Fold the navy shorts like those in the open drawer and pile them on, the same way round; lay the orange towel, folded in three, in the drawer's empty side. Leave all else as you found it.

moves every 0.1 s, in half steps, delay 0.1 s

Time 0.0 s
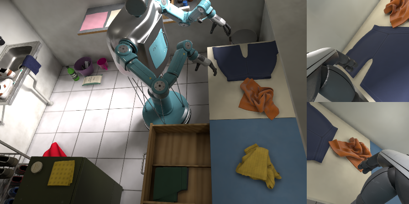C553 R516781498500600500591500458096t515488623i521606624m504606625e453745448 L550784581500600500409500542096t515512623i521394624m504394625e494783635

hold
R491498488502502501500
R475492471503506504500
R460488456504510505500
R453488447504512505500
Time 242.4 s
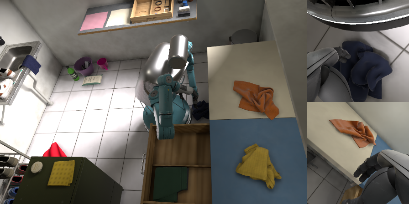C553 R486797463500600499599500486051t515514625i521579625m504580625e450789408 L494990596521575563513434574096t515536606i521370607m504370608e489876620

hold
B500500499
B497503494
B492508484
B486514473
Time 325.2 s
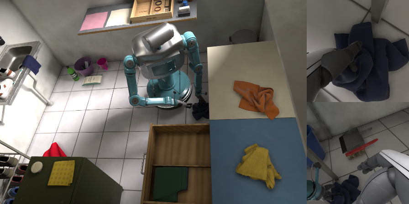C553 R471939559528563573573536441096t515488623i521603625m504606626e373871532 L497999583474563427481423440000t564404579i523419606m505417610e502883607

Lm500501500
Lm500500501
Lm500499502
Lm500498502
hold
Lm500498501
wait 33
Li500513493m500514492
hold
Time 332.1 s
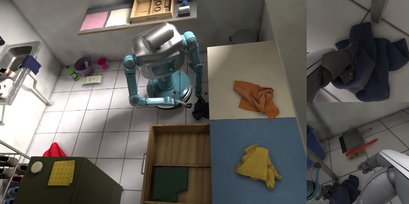C553 R471939559528563573573536441096t515488623i521603625m504606626e373871532 L497999583474563427481423440000t554400578i523453556m505450573e502883607

Lm500500494
Lm500500495
Lm500500495
Lm500499495
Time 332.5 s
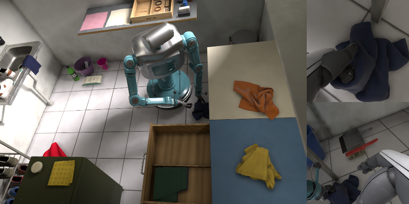C553 R471939559528563573573536441096t515488623i521603625m504606626e373871532 L497999583474563427481423440000t554400578i523453556m505450567e502883607

Lm500499495
Lm500499495
Lm500499495
Lm500499495
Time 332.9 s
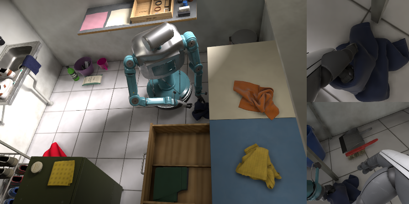C553 R471939559528563573573536441096t515488623i521603625m504606626e373871532 L497999583474563427481423440000t554400578i523453556m505450564e502883607

Lm500499495
Lm500499495
Lm500499495
Lm500499495
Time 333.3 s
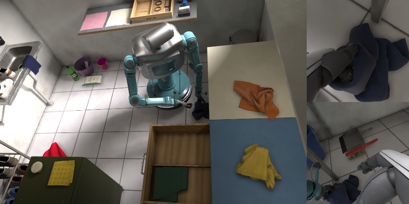C553 R471939559528563573573536441096t515488623i521603625m504606626e373871532 L497999583474563427481423440000t554400578i523453556m505451562e502883607

hold
Lm500498495
Lm500498495
hold
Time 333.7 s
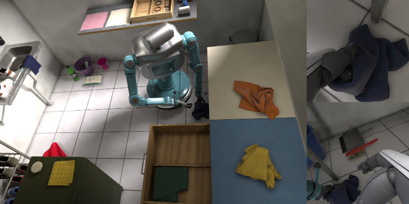C553 R471939559528563573573536441096t515488623i521603625m504606626e373871532 L497999583474563427481423440000t554400578i523453556m505452559e502883607

Lm500498495
Lm500498495
hold
Lm500498495
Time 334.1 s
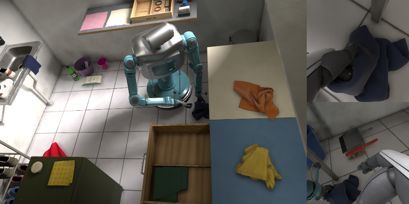C553 R471939559528563573573536441096t515488623i521603625m504606626e373871532 L497999583474563427481423440000t554400578i523453556m505453557e502883607

hold
hold
hold
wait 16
Le489500494
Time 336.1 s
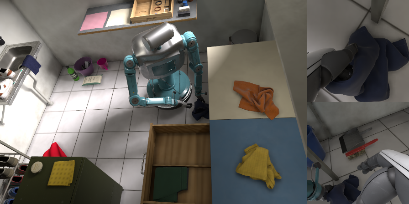C553 R471939559528563573573536441096t515488623i521603625m504606626e373871532 L497999583474563427481423440000t554400578i523453556m505454555e502883607

hold
hold
hold
hold
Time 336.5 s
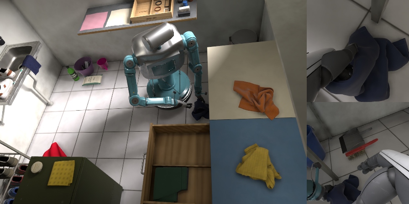C553 R471939559528563573573536441096t515488623i521603625m504606626e373870532 L497999583474563427481423440000t554400578i523453556m505454555e501883606

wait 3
L485496506502500501500e508498541
L490488501e515496574
L510480494499500497500
L533470486497500494500
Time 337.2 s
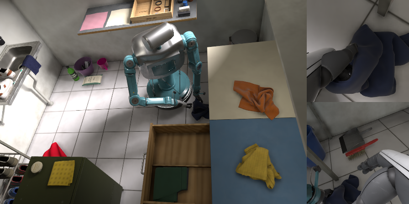C553 R471939559528563573573536441096t515488623i521603625m504606626e373870532 L491999584472564428484423438000t554400578i523453556m505454555e501883610

L540456490
L522448496498500495500
L501446494
L495444493
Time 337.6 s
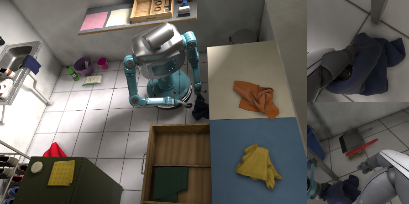C553 R471939559528563573573536441096t515488623i521603625m504606626e373870532 L496994583474564428480423439000t554400578i523453556m505454555e501880629

L495440493
L495440493e493476551
L495440493e496476546
L492440493e493476542
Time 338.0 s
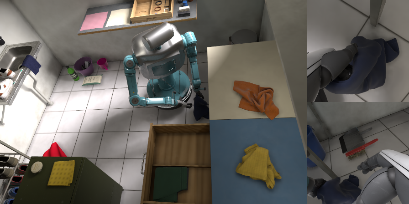C553 R471939559528563573573536441096t515488623i521603625m504606626e373870532 L495980581474564428480423439000t554400578i523453556m505454555e497873644

L492438493
L493436492
L493436492
L493436492
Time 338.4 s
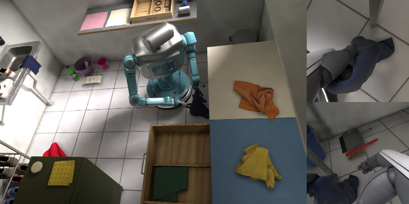C553 R471939559528563573573536441096t515488623i521603625m504606626e373870532 L494967580474564427480423439000t554400578i523453556m505454555e495868652

L492434493e495476529
L493432492e496476528
L493434492e496478525
L492440493e494482519
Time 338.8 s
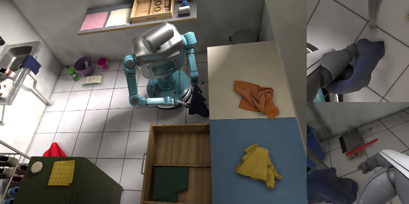C553 R471939558528563573573536441096t515488623i521603625m504606626e373870532 L492954579474564427480423439000t554400578i523453556m505454555e494864657

L492448493e494484515
L494462494
L496480498
hold
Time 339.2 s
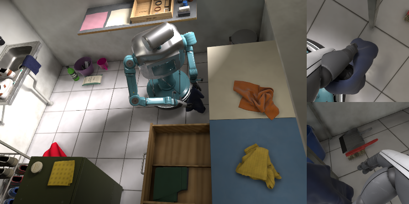C553 R471939559528563573573536441096t515488623i521603625m504606626e374870532 L491944578474564427481423439000t554400578i523453556m505454555e492860660

L501500498
hold
hold
hold
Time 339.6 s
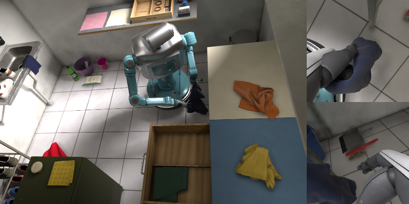C553 R471939559528563573573536441096t515488623i521603625m504606626e374870532 L491944577474563427481423440000t554400578i523453556m505454555e492860660

hold
hold
hold
hold
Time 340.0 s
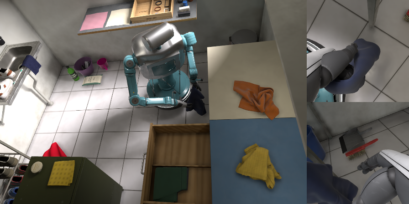C553 R471939559528563573573536441096t515488623i521603625m504606626e374870532 L491944577474563427481423440000t554400578i523453556m505454555e492860660

hold
hold
hold
hold
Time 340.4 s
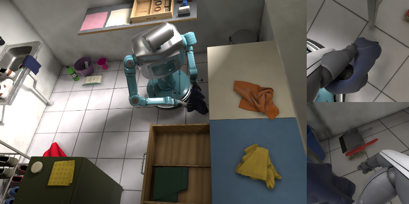C553 R471939559528563573573536441096t515488623i521603625m504606626e374870532 L491944577474563427481423440000t554400578i523453556m505454555e492860660

hold
hold
hold
hold
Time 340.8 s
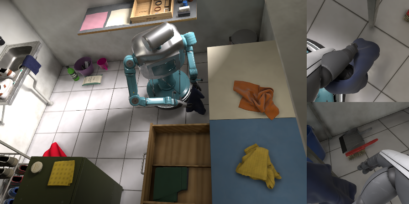C553 R471939559528563573573536441096t515488623i521603625m504606626e374870532 L491944577474563427481423440000t554400578i523453556m505454555e492860660

hold
hold
hold
hold
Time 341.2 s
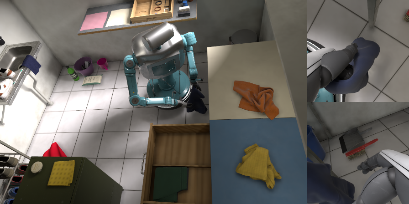C553 R471939559528563573573536441096t515488623i521603625m504606626e374870532 L491944577474563427481423440000t554400578i523453556m505454555e492860660

hold
hold
hold
hold
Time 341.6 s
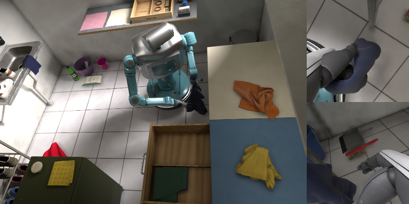C553 R471939559528563573573536441096t515488623i521603625m504606626e374870532 L491944577474563427481423440000t554400578i523453556m505454555e492860660

hold
hold
hold
hold
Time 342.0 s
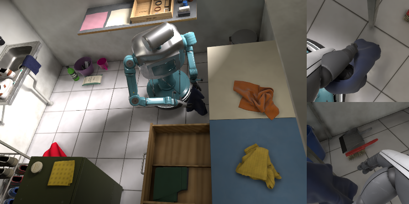C553 R471939559528563573573536441096t515488623i521603625m504606626e374870532 L491944577474563427481423440000t554400578i523453556m505454555e492860660

hold
hold
hold
hold
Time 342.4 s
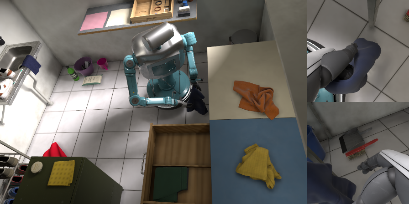C553 R471939559528563573573536441096t515488623i521603625m504606626e374870532 L491944577474563427481423440000t554400578i523453556m505454555e492860660

hold
hold
hold
hold
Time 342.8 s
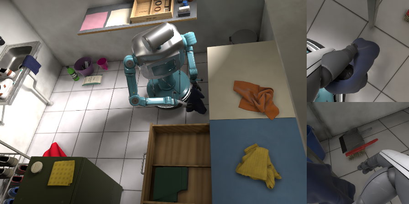C553 R471939559528563573573536441096t515488623i521603625m504606626e374870532 L491944577474563427481423440000t554400578i523453556m505454555e492860660

hold
hold
hold
hold
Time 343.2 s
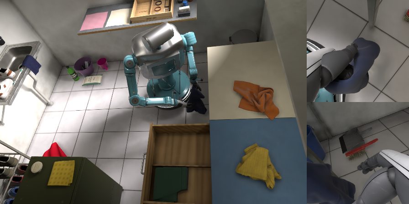C553 R471939559528563573573536441096t515488623i521603625m504606626e374870532 L491944577474563427481423440000t554400578i523453556m505454555e492860660

hold
hold
hold
hold
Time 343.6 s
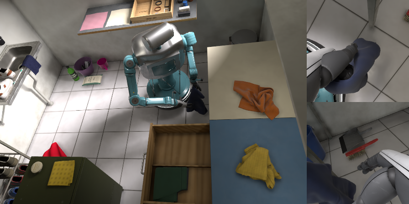C553 R471939559528563573573536441096t515488623i521603625m504606626e374870532 L491944577474563427481423440000t554400578i523453556m505454555e492860660

hold
hold
hold
hold
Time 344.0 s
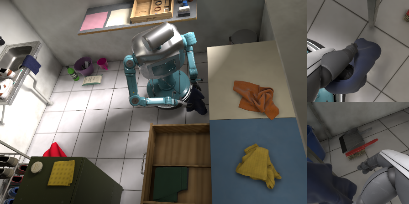C553 R471939559528563573573536441096t515488623i521603625m504606626e374870532 L491944577474563427481423440000t554400578i523453556m505454555e492860660

hold
hold
hold
hold
hold
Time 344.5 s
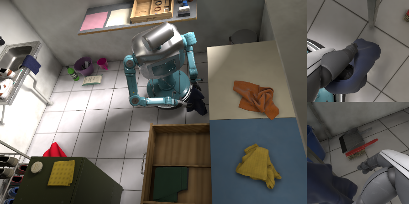C553 R471939559528563573573536441096t515488623i521603625m504606626e374870532 L491944577474563427481423440000t554400578i523453556m505454555e492860660

hold
hold
hold
hold
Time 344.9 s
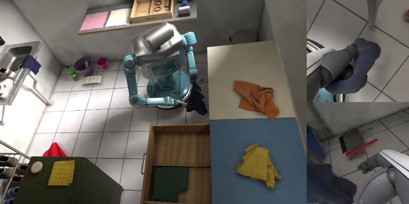C553 R471939559528563573573536441096t515488623i521603625m504606626e374870532 L491944577474563427481423440000t554400578i523453556m505454555e492860660

hold
hold
hold
hold
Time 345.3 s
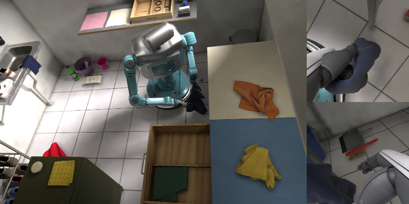C553 R471939559528563573573536441096t515488623i521603625m504606626e374870532 L491944577474563427481423440000t554400578i523453556m505454555e492860660

hold
hold
hold
hold
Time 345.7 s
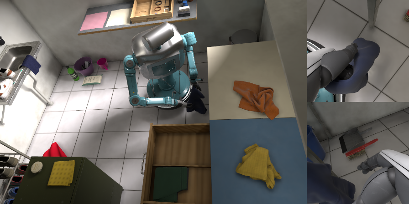C553 R471939559528563573573536441096t515488623i521603625m504606626e374870532 L491944577474563427481423440000t554400578i523453556m505454555e492860660

hold
R500498500 L500498500
R500494500 L500494500
R501486498e496492512 L500486500e501492503
R501480498e497484519 L501480498e501486503
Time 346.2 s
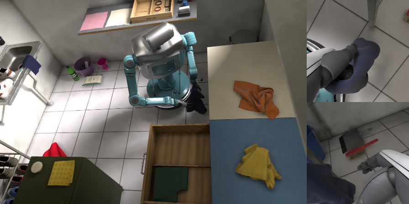C553 R471937558528563573573536441096t515488623i521603625m504606626e373870533 L491943577474563427481423440000t554400578i523453556m505454555e492860661

R500474500e498474517 L500474500e500480504
R500470500498500499500e499468515 L500468500500500500500e500476504
R500462500e499460515 L500462500e499472506
R500454500e499456515 L500456500e499470506
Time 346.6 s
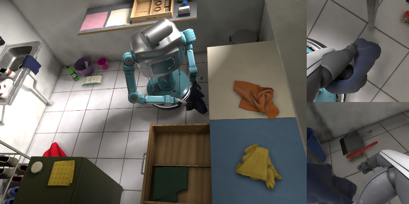C553 R471930558528564572573535441096t515488623i521603625m504606626e373863536 L491936577474563427481422440000t554400578i523453556m505454555e492855661

R500450500e499456515 L501450498500500500500e496468507
R500448500e497454514 L500448500e497466510
R500452500e500454513 L500450500e498466508
R500458500e502454513 L500458500e499468506
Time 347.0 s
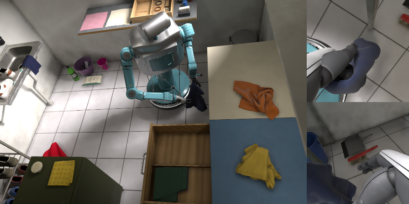C553 R471920558528564572573535441096t515488623i521603625m504606626e372853539 L491925577474563427481422440000t554400578i523453556m505454555e491848663

R500458500e502454513 L500458500e499468506
R500456500e502454513 L500456500e499468506
R500460500e502454513 L500458500e500468504
R500460500e502456513 L500460500498500499500e498468504
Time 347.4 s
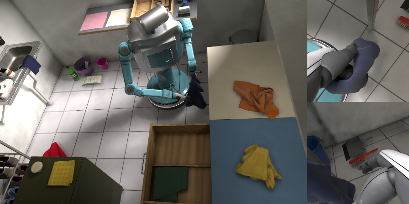C553 R471911558528564572573535441096t515488623i521603625m504606626e373843542 L491916577474563427481422440000t554400578i523453556m505454555e491841664

R500460500e502456513 L500460500e498468504
R500458500e501456514 L500458500500500500500e498468504
R500458500e503456515 L500460500e499468502
R500460500e503456515 L500460500e499468502
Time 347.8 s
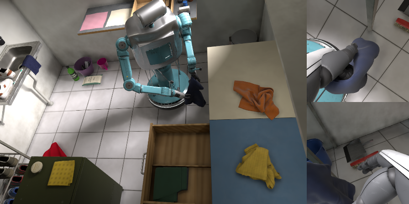C553 R471903558528564572573535441096t515488623i521603625m504606626e373836544 L491908577475562426480422441000t554400578i523453556m505454555e491836665

R500458500e502456513 L500456500e499468502
R500458500e502456513 L500456500e499468502
R500460500e503456515 L500458500e499466502
R500460500e505456516 L500460500e499466502
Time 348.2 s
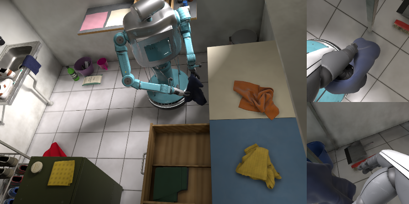C553 R471893558528564572573535441096t515488623i521603625m504606626e374824548 L491898577475563426480422441000t554400578i523453556m505454555e491827665

R500460500e503456515 L500460500e500466500
R500456500e501458514 L500456500e501466503
R500460500e503460515 L500460500e499466502
R500462500e505460516 L500462500e499466502
